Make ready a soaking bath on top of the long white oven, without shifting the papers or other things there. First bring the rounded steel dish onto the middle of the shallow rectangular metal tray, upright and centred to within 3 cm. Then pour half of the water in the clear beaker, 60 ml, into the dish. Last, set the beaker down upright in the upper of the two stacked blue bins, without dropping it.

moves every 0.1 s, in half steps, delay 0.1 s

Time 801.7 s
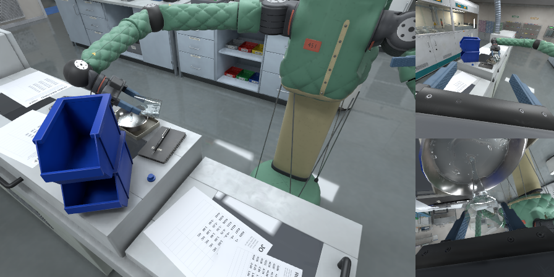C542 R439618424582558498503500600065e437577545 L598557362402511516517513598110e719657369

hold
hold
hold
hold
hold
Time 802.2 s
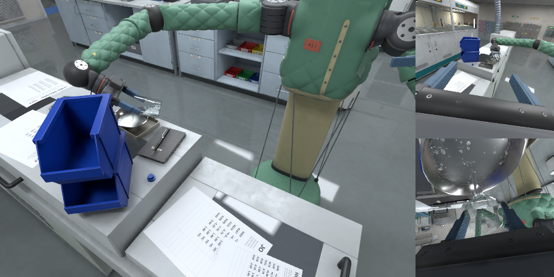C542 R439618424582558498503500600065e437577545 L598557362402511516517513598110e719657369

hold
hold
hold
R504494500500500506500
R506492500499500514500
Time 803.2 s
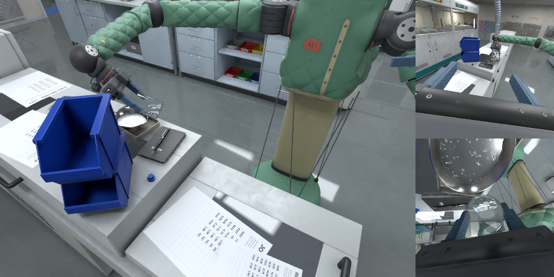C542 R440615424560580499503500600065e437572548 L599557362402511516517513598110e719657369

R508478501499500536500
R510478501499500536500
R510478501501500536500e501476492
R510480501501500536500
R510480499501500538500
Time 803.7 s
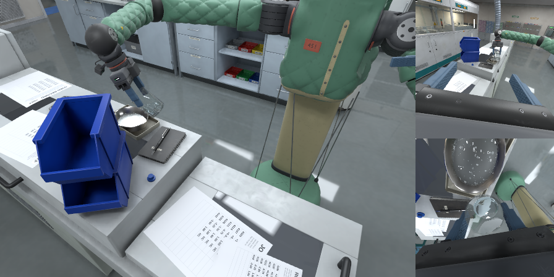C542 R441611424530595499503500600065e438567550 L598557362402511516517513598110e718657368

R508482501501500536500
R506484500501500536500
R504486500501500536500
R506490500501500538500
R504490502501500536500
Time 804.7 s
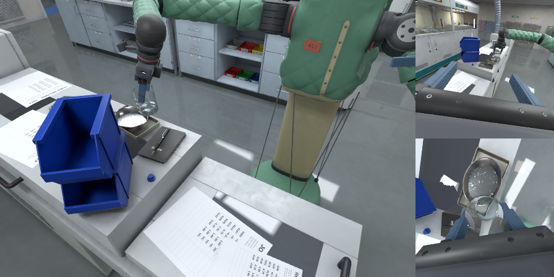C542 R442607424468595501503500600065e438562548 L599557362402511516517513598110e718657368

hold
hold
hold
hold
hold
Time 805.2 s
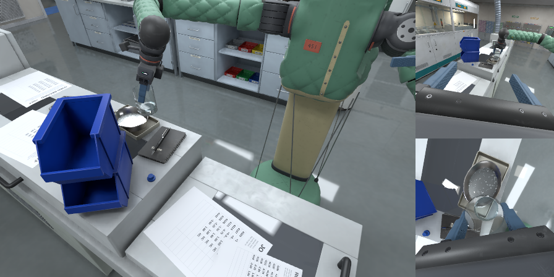C542 R442607424466594501503500600065e438562547 L599557362402511516517513598110e718657368

hold
hold
hold
hold
hold
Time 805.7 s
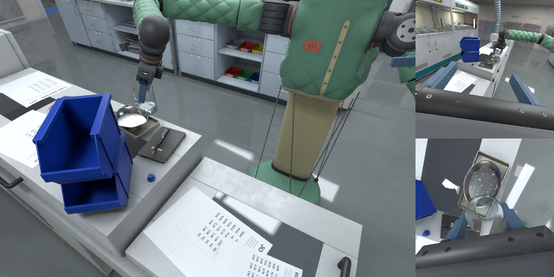C542 R442607424466594501503500600065e438562547 L599557362402511516517513598110e718657368

hold
hold
hold
hold
hold
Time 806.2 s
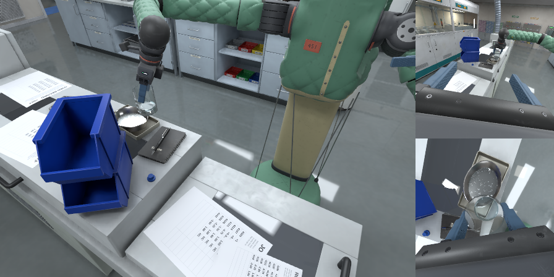C542 R442607424466594501503500600065e438562547 L599557362402511516517513598110e718657368

hold
hold
hold
hold
hold
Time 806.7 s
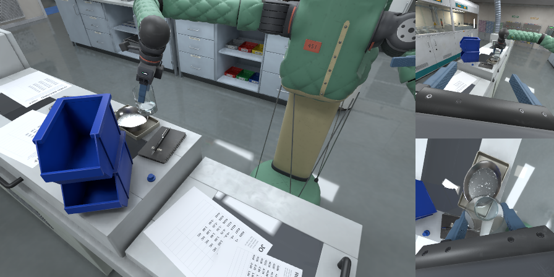C542 R442607424466594501503500600065e438562547 L599557362402511516517513598110e718657368

hold
hold
hold
hold
hold
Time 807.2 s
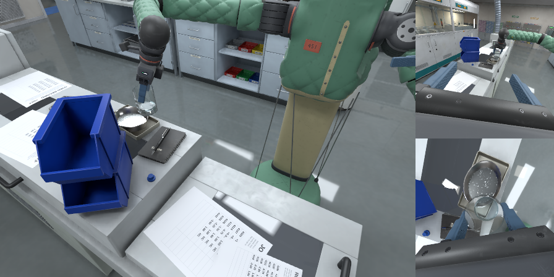C542 R442607424466594501503500600065e438562547 L599557362402511516517513598110e718657368

hold
hold
hold
hold
hold
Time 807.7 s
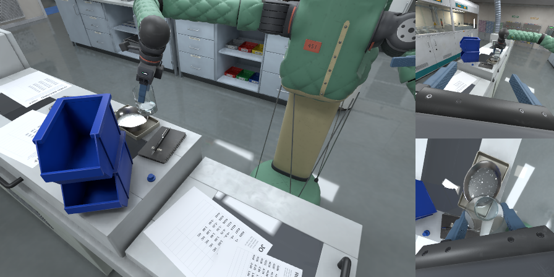C542 R442607424466594501503500600065e438562547 L599557362402511516517513598110e718657368

hold
hold
hold
hold
hold
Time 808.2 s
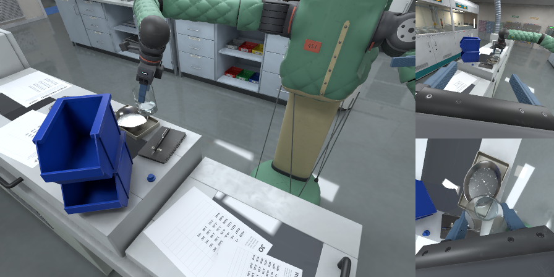C542 R442607424466594501503500600065e438562547 L599557362402511516517513598110e718657368

hold
hold
hold
hold
hold
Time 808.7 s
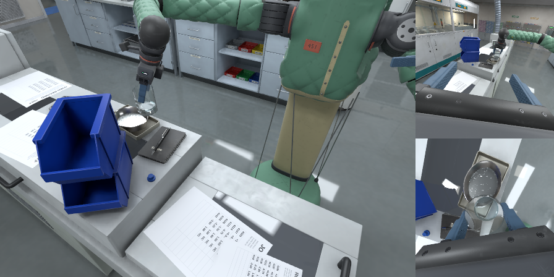C542 R442607424466594501503500600065e438562547 L599557362402511516517513598110e718657368

hold
hold
hold
hold
hold
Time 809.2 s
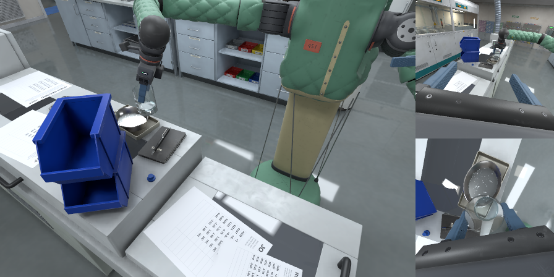C542 R442607424466594501503500600065e438562547 L599557362402511516517513598110e718657368

hold
hold
hold
hold
hold
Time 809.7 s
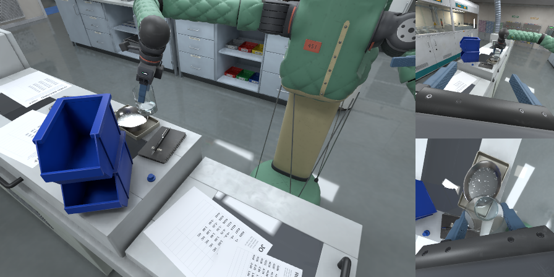C542 R442607424466594501503500600065e438562547 L599557362402511516517513598110e718657368

hold
hold
hold
hold
hold
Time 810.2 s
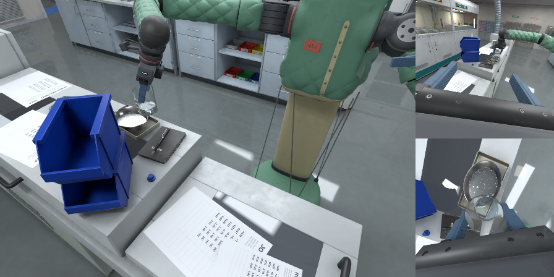C542 R442607424466594501503500600065e438562547 L599557362402511516517513598110e718657368

hold
hold
hold
hold
hold
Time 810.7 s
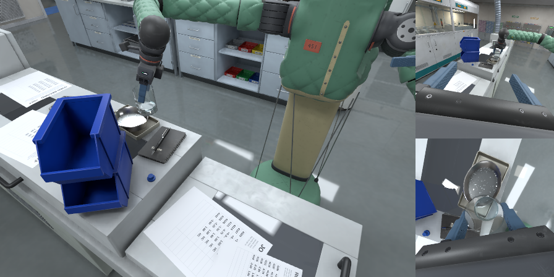C542 R442607424466594501503500600065e438562547 L599557362402511516517513598110e718657368

hold
hold
hold
hold
hold
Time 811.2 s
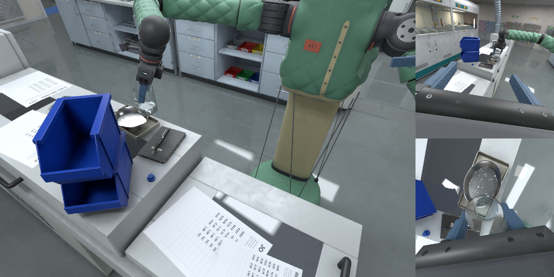C542 R442607424466594501503500600065e438562547 L599557362402511516517513598110e718657368

hold
hold
hold
hold
hold
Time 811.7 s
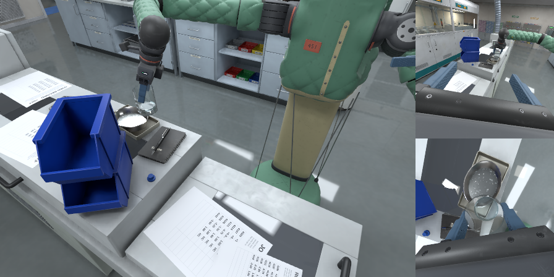C542 R442607424466594501503500600065e438562547 L599557362402511516517513598110e718657368

hold
hold
hold
hold
hold
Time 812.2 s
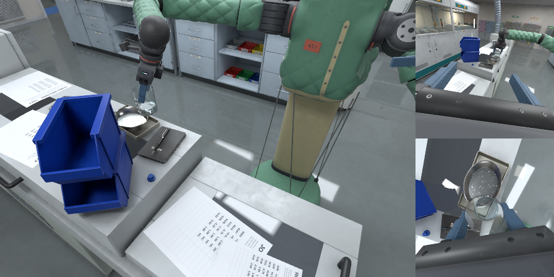C542 R442607424466594501503500600065e438562547 L599557362402511516517513598110e718657368

hold
hold
hold
R502482496500498502500
R501466490500496502500e500482476
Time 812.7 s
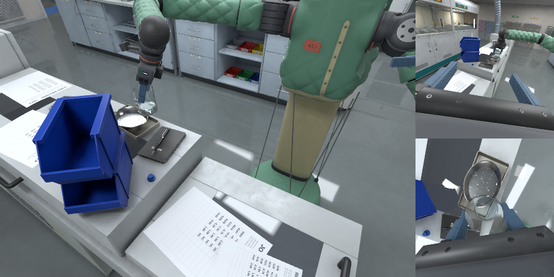C542 R442606423466594501502500600065e438562547 L598557362402511516517513598110e718657368

R499448482500496500500
R498434476500494500500
R494416469500492500500
R493402463500490502500
R493398461500490502500e504458448
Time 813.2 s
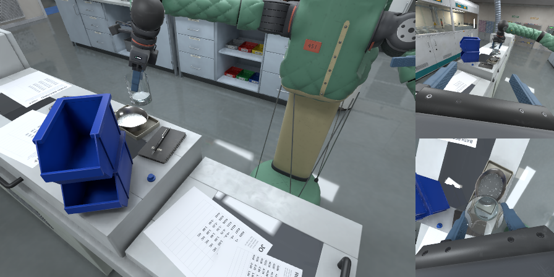C542 R440589416466594499496499600065e438555540 L598557362402511516517513598110e718657368

R493394457498490500500e506452442
R492396449498490500500
R488404441500490502500
R483412429500488502500
R482428418500488502500
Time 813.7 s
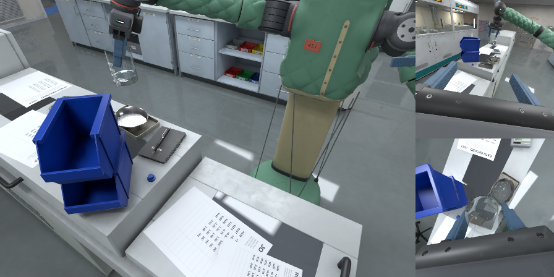C542 R436563401466594496486500599065e440544525 L599557362402511516517513598110e719657368

R479442410498488502500
R477452402498488502500e522468397
R475470398500488502500e526474394
R475482398500488502500e528484390
R473494398498490502500e530492390
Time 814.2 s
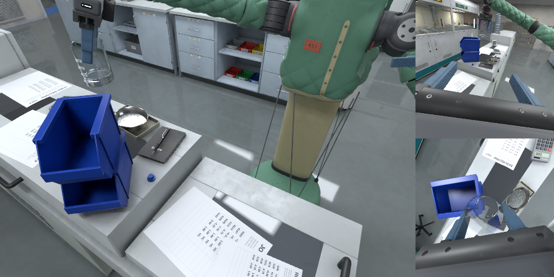C542 R429553375467594492476499597065e445536502 L599557361402511516517513598110e719657368

R475498402498490502500
R478502418498492502500
R482502439498494502500
R489500459498496502500
R494500475
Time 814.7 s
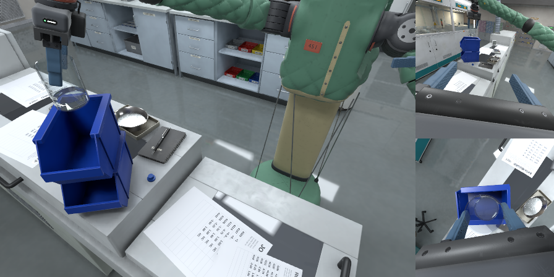C542 R424554355467594490469500595065e451535484 L599557361402511516517513598110e719657368

R497498490500498500500
hold
hold
hold
hold
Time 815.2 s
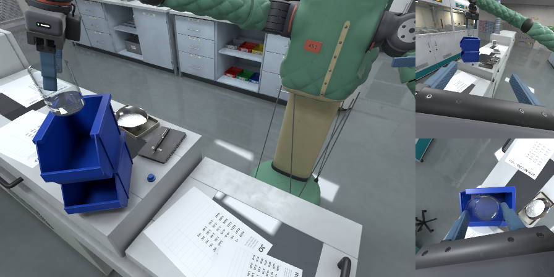C542 R424554353467594489469500595065e452535482 L599557361402511516517513598110e719657368

hold
R500498506
R498498506
hold
hold
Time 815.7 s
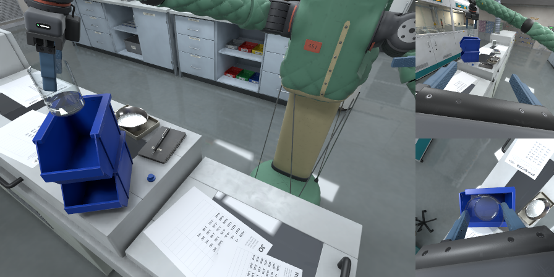C542 R423554353467594489469500595065e452535482 L599557361402511516517513598110e719657368

hold
hold
R506512502
R508530501500502500500
R506550500
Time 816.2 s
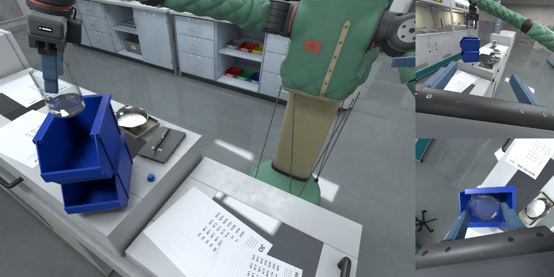C542 R424558353467594490469500595065e451537482 L599557362402511516517513598110e719657368

R502564502
R500574504
R500576504
R502570504
R502566504
